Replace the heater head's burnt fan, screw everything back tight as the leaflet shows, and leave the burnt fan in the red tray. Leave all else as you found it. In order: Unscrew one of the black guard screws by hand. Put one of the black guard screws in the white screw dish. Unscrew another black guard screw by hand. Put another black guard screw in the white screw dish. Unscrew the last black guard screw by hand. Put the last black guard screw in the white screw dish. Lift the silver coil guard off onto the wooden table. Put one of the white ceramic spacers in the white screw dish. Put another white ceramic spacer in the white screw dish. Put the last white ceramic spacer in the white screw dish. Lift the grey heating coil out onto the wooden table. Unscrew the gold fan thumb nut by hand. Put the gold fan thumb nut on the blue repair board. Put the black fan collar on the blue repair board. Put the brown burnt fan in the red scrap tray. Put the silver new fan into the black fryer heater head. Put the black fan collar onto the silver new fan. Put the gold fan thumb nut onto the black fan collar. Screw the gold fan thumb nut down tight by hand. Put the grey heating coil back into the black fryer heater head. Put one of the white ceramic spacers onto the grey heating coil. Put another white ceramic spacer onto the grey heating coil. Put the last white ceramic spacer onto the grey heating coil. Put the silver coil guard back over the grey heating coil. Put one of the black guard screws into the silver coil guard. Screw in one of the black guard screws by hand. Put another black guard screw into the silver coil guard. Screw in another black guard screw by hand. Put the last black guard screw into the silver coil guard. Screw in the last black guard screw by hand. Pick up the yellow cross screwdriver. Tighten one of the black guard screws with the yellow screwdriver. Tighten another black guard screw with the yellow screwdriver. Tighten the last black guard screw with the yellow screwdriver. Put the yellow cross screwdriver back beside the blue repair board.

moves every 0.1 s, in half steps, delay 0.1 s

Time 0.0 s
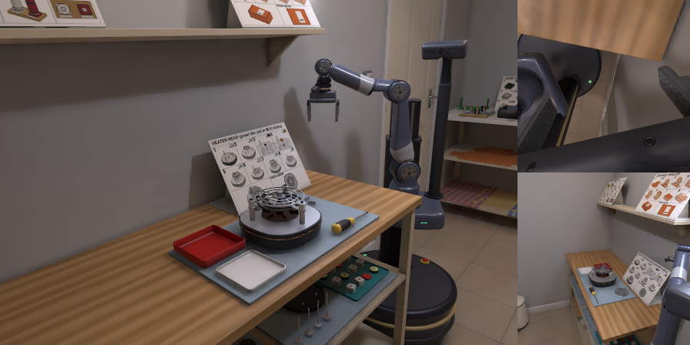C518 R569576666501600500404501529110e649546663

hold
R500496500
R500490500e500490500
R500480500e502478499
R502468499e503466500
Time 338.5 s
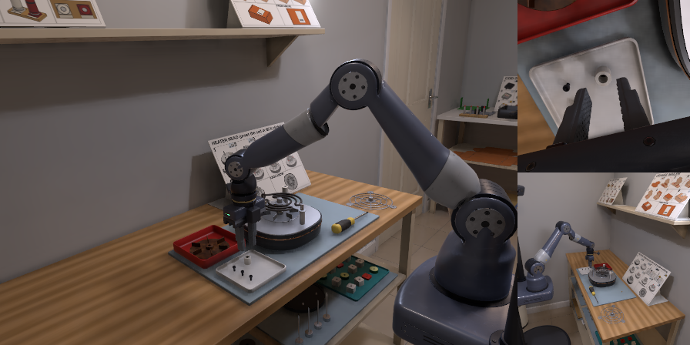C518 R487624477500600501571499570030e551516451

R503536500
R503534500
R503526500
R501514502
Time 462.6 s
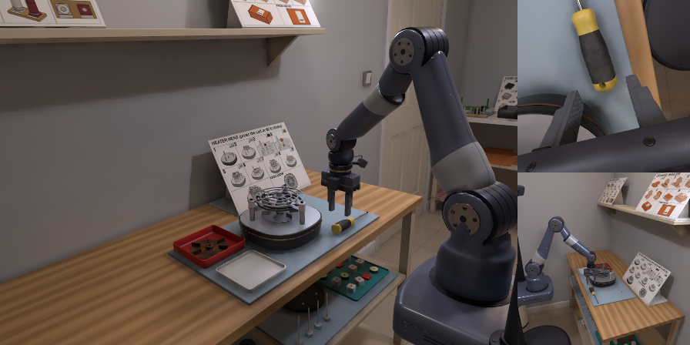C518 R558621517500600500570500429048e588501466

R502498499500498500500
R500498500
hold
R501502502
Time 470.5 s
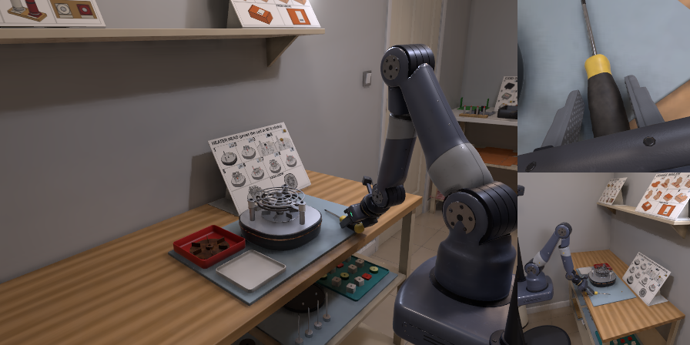C518 R568635527471567568592500540046e588510480

R498496504536500515500
R498496504536500515500
R498498504536500515500
R500498503535500516500
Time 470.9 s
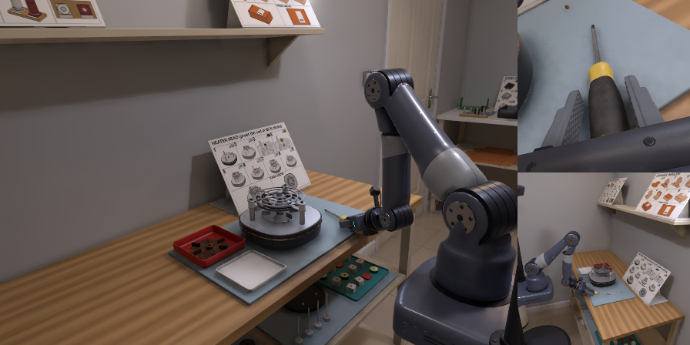C518 R567634528465543583592499540046e582524493

R500498503535500516500
R500498503535500514500
R500500503532500513500
R500500500524500512500
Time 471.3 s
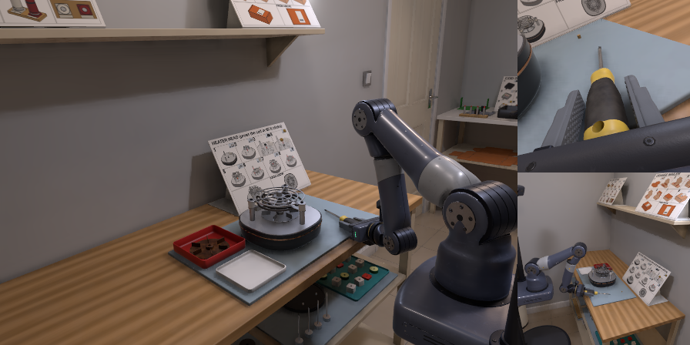C518 R567634529461517591592499539046e577544504

R502498499516500508500
R500498500510500503500
hold
hold
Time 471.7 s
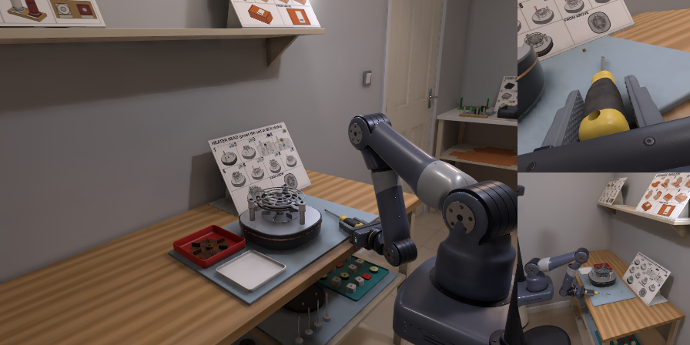C518 R567634529461506592592499539046e576554508

R502500499500500500460
R502500499500500500460
R502498499500500500460
R500498500500500500466
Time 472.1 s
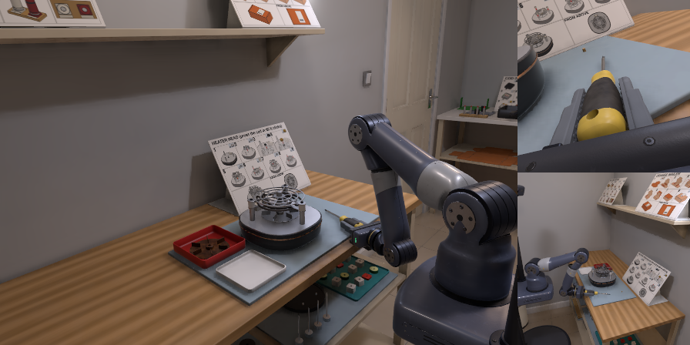C518 R567634529461506592592499539033e576554508

hold
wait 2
R502494499
R502486499497500500500
R502472499494500499500
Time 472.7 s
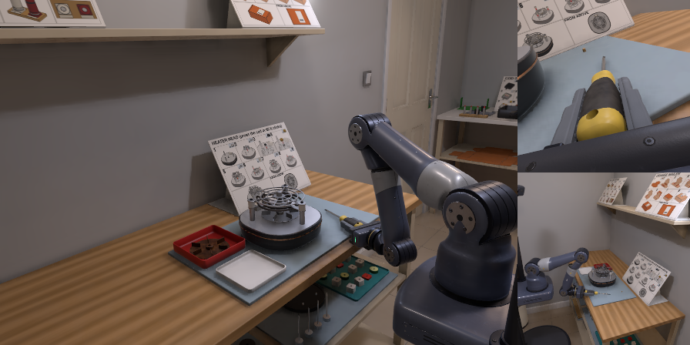C518 R567634529461506592592499539033e576554507

R502460499492500496500
R500442500486500495500
R500428500481500492500
R500424500477500490500
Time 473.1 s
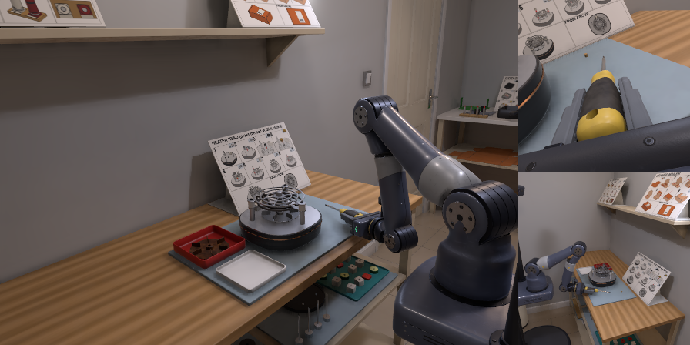C518 R567625529461513591592500539033e579538501

R501428502474500489500
R498430504472500489500
R498432507469500488500
R497432510468500487500
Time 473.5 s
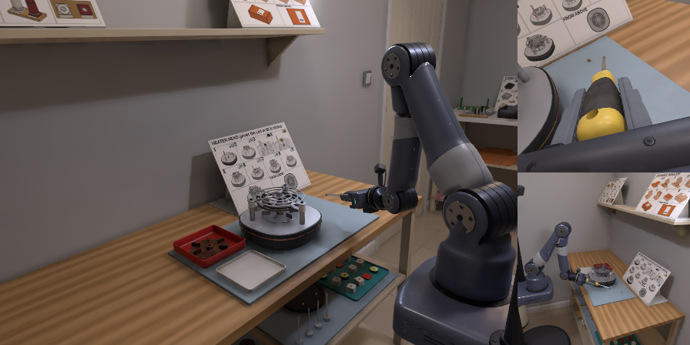C518 R566610530463534587592500540033e590506475

R498432511465500484500
R497432512462500483500
R496434511460500483500
R496432511457500482500
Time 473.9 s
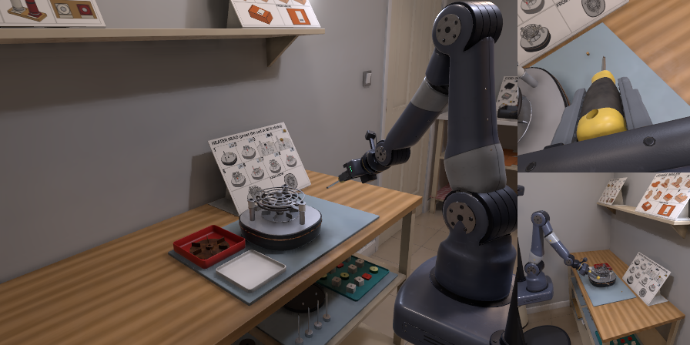C518 R565595532468559574592500540033e604491444

R497432510456500481500
R498434507456500481500
R499438506457500482500
R499442506456500481500
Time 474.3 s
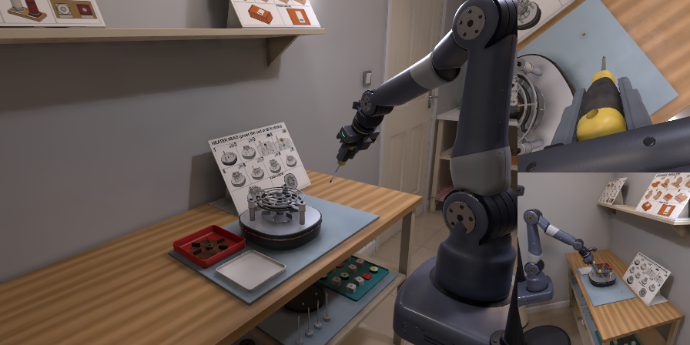C518 R564580534478583551592500540033e607490436

R500446503456500481500
R500450503456500481500
R500462503461500484500
R500472503468502487500
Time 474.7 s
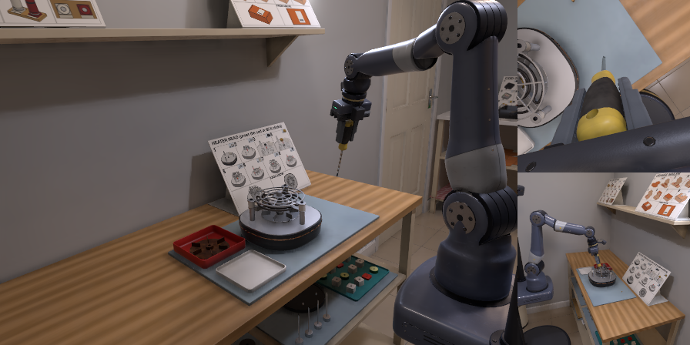C518 R564566535491597521592500540033e603492447

R500482500474502489500
R500488500482500493500
R500494500492498496500
hold
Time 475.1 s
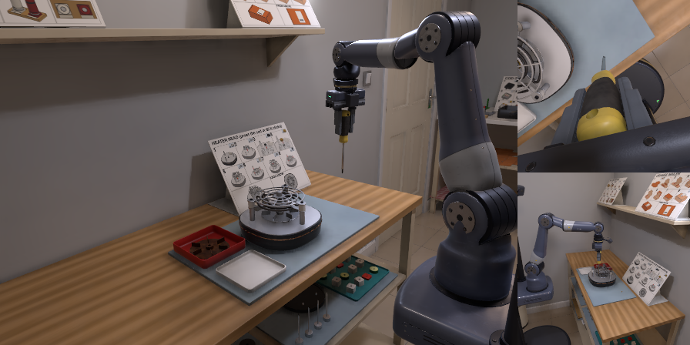C518 R564561535499600502592500540033e598495457

hold
hold
hold
R496500501500490500500
R487500502500474500500
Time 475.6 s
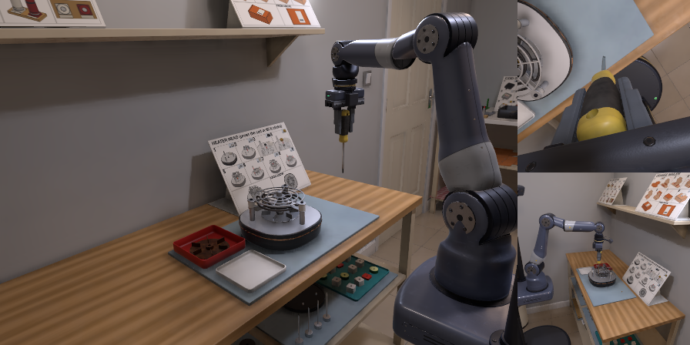C518 R564561535500600501592500540033e598496458

R478500504500454500500
R469502506500436500500
R458502507500418500500
R450502507499404498500
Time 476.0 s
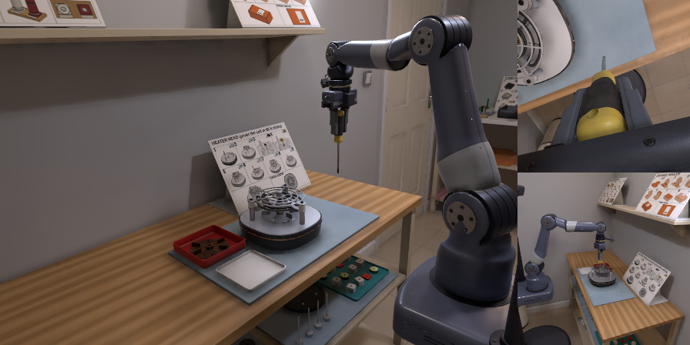C518 R559562536500600500573500568033e596497460

R449502508500396500500
R447504510500394500500
R447504510502394499500
R448504507502394499500
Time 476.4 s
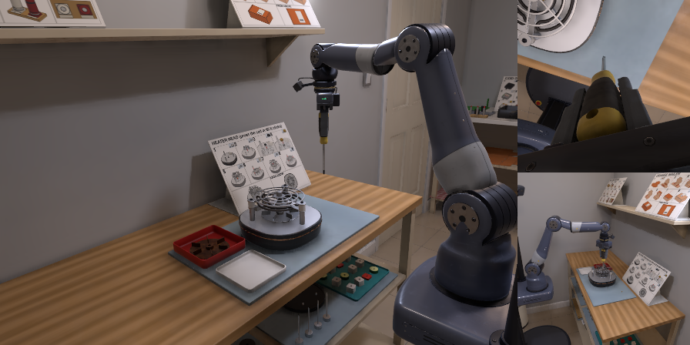C518 R547562538500600499505501600033e589500465

R448502507500392500500
R447502510500392500500
R447502510500392500500
R449502508500394500500
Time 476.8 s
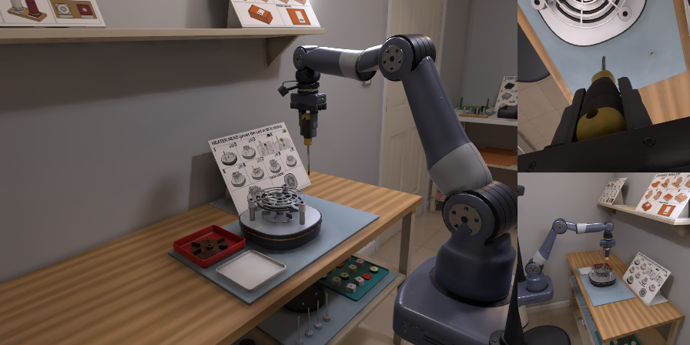C518 R535563541500600499430501572033e582505470

R449504508501394502500
R450504507501398502500
R458502507502410499500
R464500505502426499500
